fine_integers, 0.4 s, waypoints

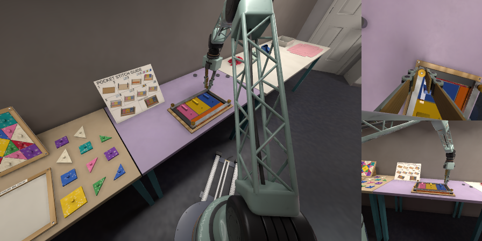R 951 -254 75, 0 0 -100, -85 -53 0, 25. Base. Head -13 48. Camera 57 192 705, 66 -15 -74, -23 -97 0
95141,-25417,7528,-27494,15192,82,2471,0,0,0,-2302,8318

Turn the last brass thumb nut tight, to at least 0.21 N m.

95258,-25436,7672,-21058,23386,50,1530,0,-1,1,-2298,8319
